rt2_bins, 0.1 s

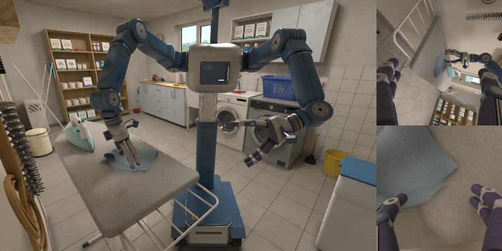R 565 -376 948, -10 16 -98, 73 68 4, 105, tips 0 -63 146, 12 60 147, -12 60 147. L 651 37 1052, 5 -91 -40, 1 -40 92, 126, tips 0 76 146, 12 -74 147, -12 -74 147. Camera 1152 -136 1296, -94 -1 -34, -1 100 0

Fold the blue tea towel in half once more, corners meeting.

0 125 124 129 128 128 128 67 128 128 128 128 131 128 128 131 128 128 128 128 128 128 128 0 128 128 128 128 128 128 128 128 128
